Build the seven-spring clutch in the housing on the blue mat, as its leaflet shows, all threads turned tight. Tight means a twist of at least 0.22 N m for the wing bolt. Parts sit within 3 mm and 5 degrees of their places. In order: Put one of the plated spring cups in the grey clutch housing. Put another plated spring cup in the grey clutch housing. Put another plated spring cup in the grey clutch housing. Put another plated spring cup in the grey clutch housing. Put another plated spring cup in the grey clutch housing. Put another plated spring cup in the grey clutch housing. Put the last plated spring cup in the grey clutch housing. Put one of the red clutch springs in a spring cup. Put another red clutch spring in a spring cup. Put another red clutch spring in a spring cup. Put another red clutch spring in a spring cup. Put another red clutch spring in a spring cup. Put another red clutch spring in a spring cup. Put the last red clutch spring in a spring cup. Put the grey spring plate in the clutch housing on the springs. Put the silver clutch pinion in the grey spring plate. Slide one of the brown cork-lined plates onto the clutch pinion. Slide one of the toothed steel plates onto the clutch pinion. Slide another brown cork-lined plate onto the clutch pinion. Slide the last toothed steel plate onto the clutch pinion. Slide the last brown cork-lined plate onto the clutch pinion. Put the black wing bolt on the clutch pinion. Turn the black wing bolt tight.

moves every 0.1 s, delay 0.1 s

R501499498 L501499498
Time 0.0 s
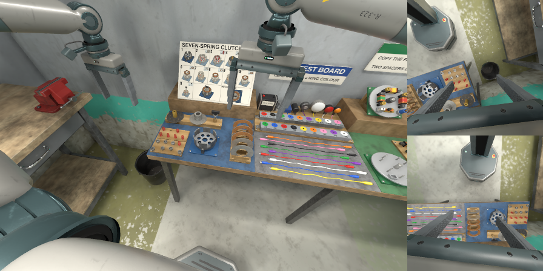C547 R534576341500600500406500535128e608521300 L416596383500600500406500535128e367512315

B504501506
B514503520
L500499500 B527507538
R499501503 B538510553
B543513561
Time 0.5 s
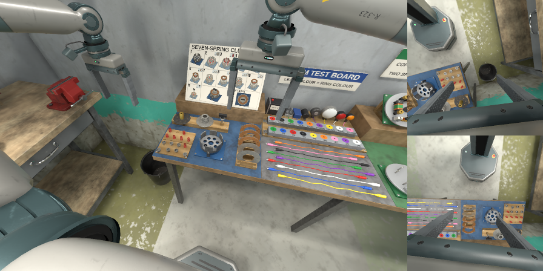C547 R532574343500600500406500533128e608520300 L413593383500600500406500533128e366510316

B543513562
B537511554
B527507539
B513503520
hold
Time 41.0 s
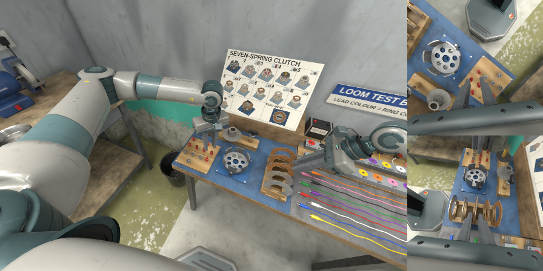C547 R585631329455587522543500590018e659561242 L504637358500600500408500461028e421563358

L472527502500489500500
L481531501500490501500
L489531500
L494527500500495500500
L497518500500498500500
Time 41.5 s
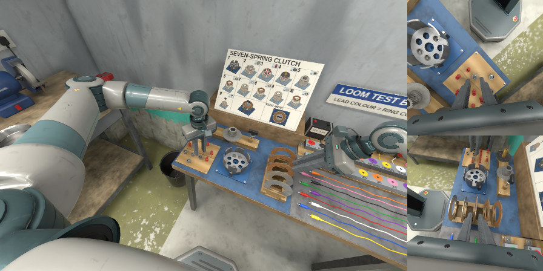C547 R585631329455587521543500590018e659561242 L495648359500600500414500450028e411568354

hold
L499503499
hold
hold
hold
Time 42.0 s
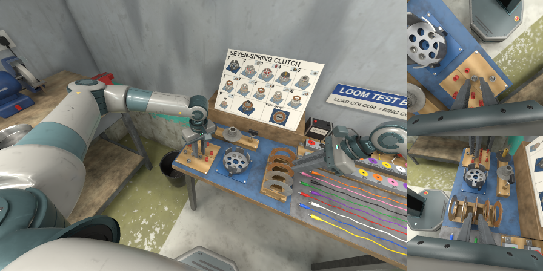C547 R584631329455587521543500590018e659561242 L494652359500600500414500448028e410571354

hold
hold
L500499499
hold
hold
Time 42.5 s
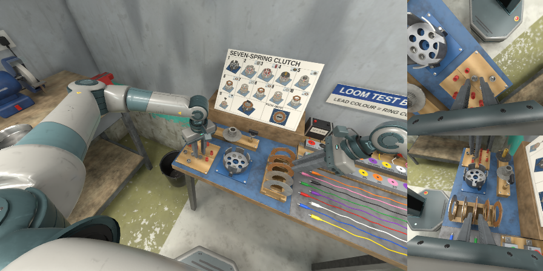C547 R584631329455587521543500590018e659561242 L495652359500600500414500449028e411571354

L500503499
L501507499
L501511498
L501511498
L501508498
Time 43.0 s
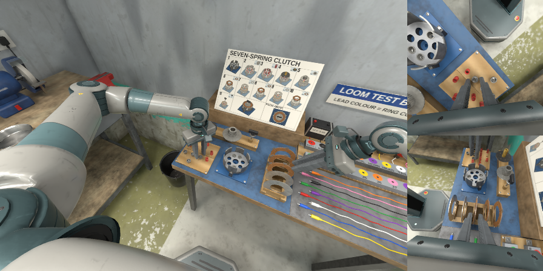C547 R585631329455587521543500590018e659561242 L495654358500600500414500449028e411572354

hold
hold
L499500499500500500481
hold
hold
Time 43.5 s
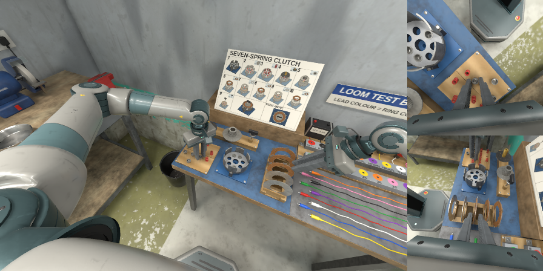C547 R584631329455587521543500590018e659561242 L495656358500600500414500449019e412573354

hold
L500498500
L500492500
L500484499
L501471498
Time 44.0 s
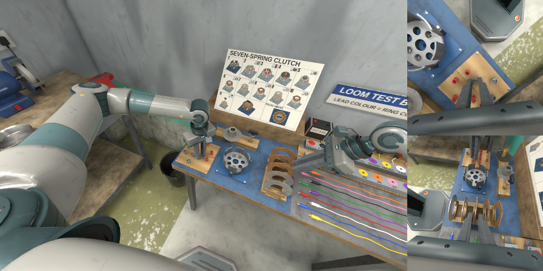C547 R584631329455587521543500590018e659561242 L495655358500600500414499449019e412573354

L503461497
L509456496e508475507
L516458493
L525464490
L533471486500500500500
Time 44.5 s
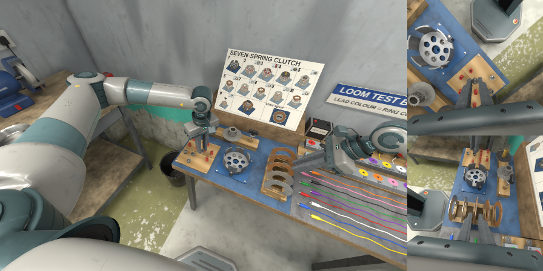C547 R585631329455587521543500590018e659561242 L498641357500600500414500448019e413566355

L543480482
L551487479
L559494476
L564498474
L565502473
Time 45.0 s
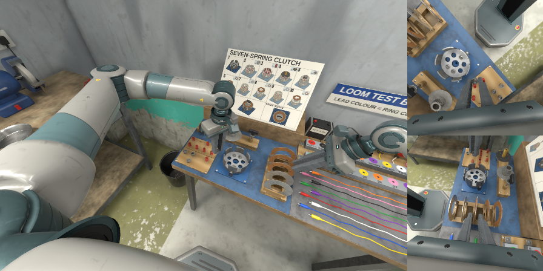C547 R585630329455587521543500590018e659561242 L516634350499600500414499448019e429562359

L562507474
L551514479
L538520484
L522525490
L510526495
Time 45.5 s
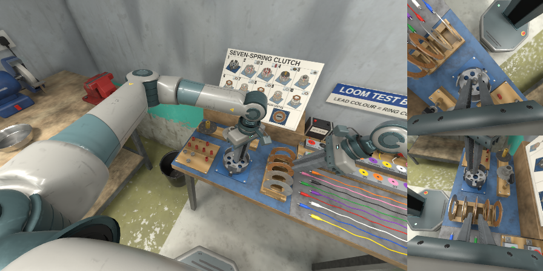C547 R584630329455587521543500590018e658561242 L536639342499600499414499448019e452566360

L503522497
L500516499
hold
hold
hold
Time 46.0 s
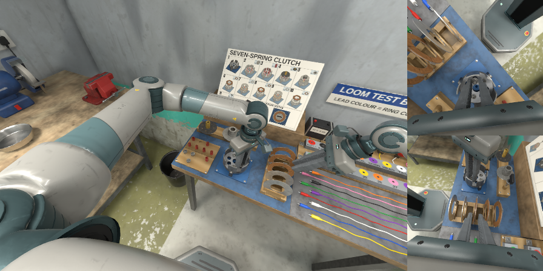C547 R584630329455587521543500590018e659561242 L538646341500600500414500448019e455571359

hold
hold
hold
hold
L498499500
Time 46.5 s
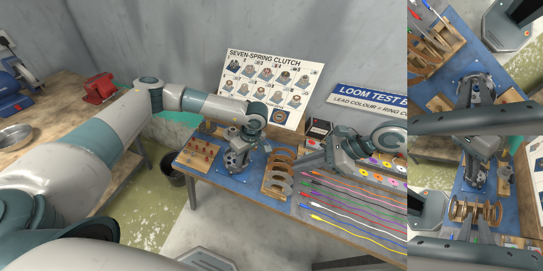C547 R584630329455587521543500590018e659561242 L538646341500600500414500448019e455571359

hold
hold
L499499499
L499500498
L499501498
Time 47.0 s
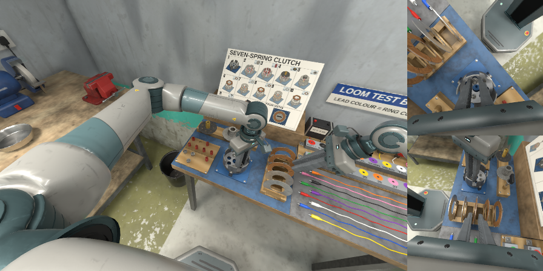C547 R584630329455587521543500590018e659561242 L538646341500600500414500448019e455571359

L499503499
L499504499
L499504500
hold
hold
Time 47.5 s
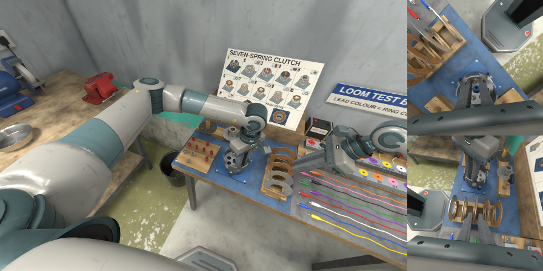C547 R584630329455587521543500590018e659561242 L538647341500600500414500448019e455572358

hold
L499499499
hold
hold
L499501499
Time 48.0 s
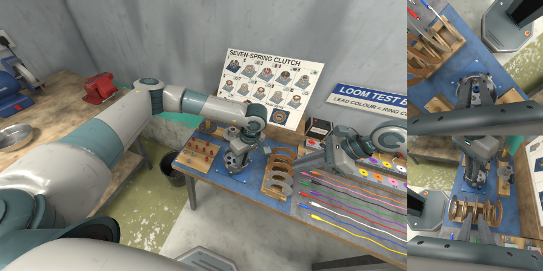C547 R584630329455587521543500590018e659561242 L538648341500600500414500448019e455572358

L499502499
hold
L499501499500500500510
L499500500500500500506
hold
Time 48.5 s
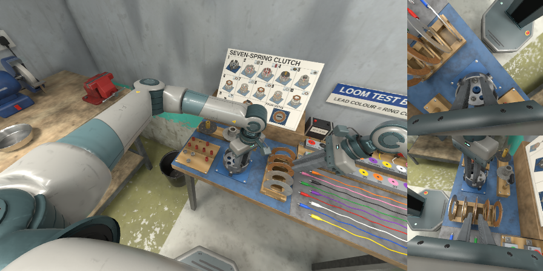C547 R584630329455587521543500590018e659561242 L538648341500600500414500448028e455573358

hold
L499498499
L499492499
L498485499
L498476500501499500500
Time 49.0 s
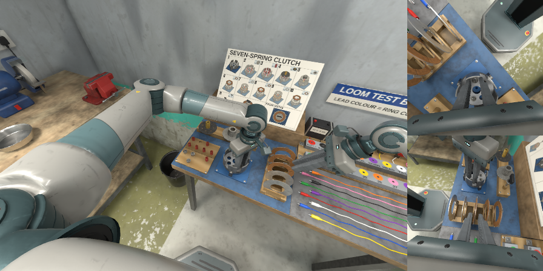C547 R584630329455587521543500590018e659561242 L538648341500600500414499448025e455573358

L495470501501498500504
L486470505500496500500
L473474509500493500500e474483504
L457481516500490500500e456485504
L445488520500488500500
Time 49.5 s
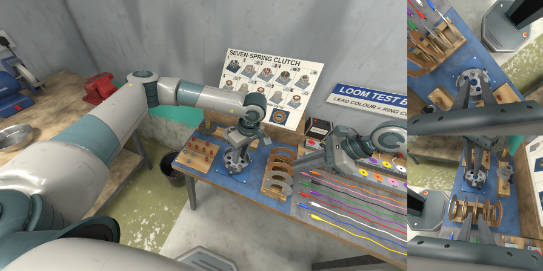C547 R584630329455586521543500590018e658561242 L534638343500600500417500445029e452567360

L437493523500487500500
L434496524500486500500
L433498525500486500500
L433499525500486500500
L435502524500486500500
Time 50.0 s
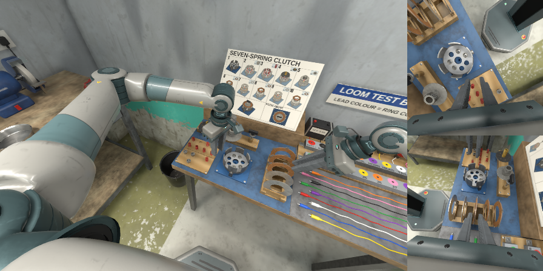C547 R584631329455587521543500590018e659561242 L511636352500600500428500431029e429564359

L440506522500487500500
L448513518500488500500
L458520515500490500500
L469529510500491501500
L479534507500492501500
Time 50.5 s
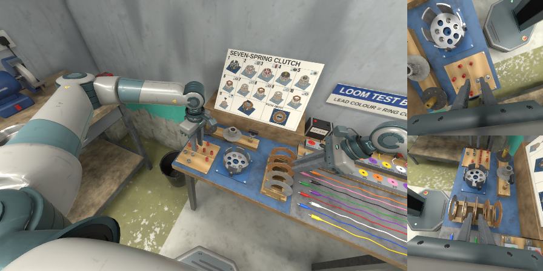C547 R585631329455587521543500590018e659561242 L491640360501600500440500420029e407565353

L488533504500494501500e496514496
L494528502
L497518500
hold
hold
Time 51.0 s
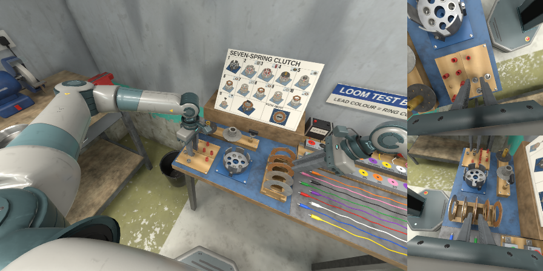C547 R585631329455587521543500590018e659561242 L487651361500600500445500417029e403570351

L500500499
hold
hold
hold
hold
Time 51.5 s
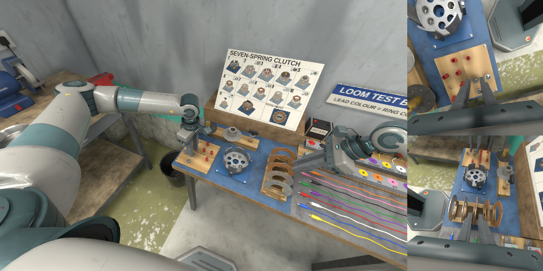C547 R585631329455587521543500590018e659561242 L487652361500600500445500417029e403570351

L500499499
hold
hold
L501503499
L501507499
